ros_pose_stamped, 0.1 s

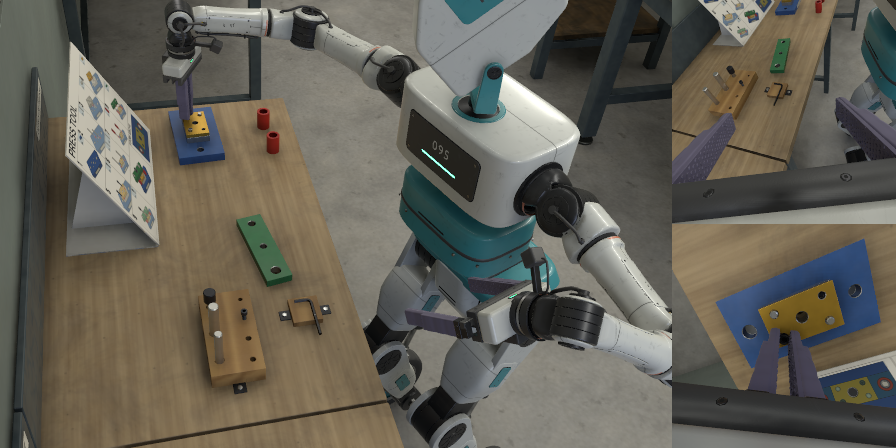R 360 -678 62, 0 0 -100, 74 67 0, 12. L 361 278 280, 9 -82 -57, -100 -5 -8, 128. Base. Camera 1033 857 1220, -45 -59 -68, -83 56 6
right_pose: {position: {x: 0.3597, y: -0.6775, z: 0.0619}, orientation: {x: 0.407, y: 0.913, z: 0.002, w: 0.001}}
right_gripper: {position: 0.0118}
left_pose: {position: {x: 0.3614, y: 0.2775, z: 0.2804}, orientation: {x: 0.631, y: -0.622, z: 0.359, w: 0.294}}
left_gripper: {position: 0.1280}
base: {forward: 0.0000, left: 0.0000, turn_left: 0.000}

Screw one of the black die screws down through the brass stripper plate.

right_pose: {position: {x: 0.3597, y: -0.6775, z: 0.0619}, orientation: {x: 0.493, y: 0.870, z: 0.002, w: 0.001}}
right_gripper: {position: 0.0000}
left_pose: {position: {x: 0.3614, y: 0.2776, z: 0.2803}, orientation: {x: 0.631, y: -0.622, z: 0.359, w: 0.294}}
base: {forward: -0.0002, left: 0.0000, turn_left: 0.000}
